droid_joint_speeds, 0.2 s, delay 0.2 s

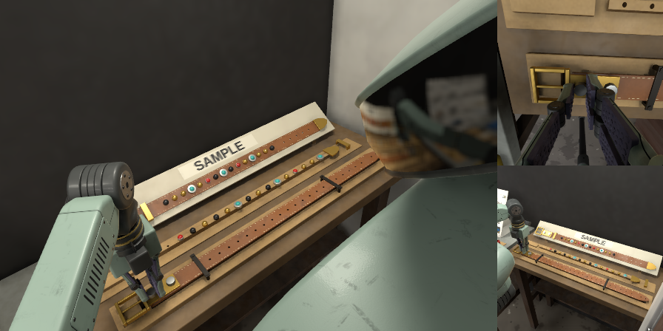R joints -91 102 72 122 70 99 -37, 561 175 40, -1 0 -100, 4 -100 0, 15. Torso joints 579. Base. Camera 139 205 576, 67 -44 -60, -60 -80 -8

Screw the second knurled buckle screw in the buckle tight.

[0.00, 0.01, 0.00, 0.00, -0.01, 0.00, 2.01, 1.00, -0.002, 0.000, 0.000, 0.00]
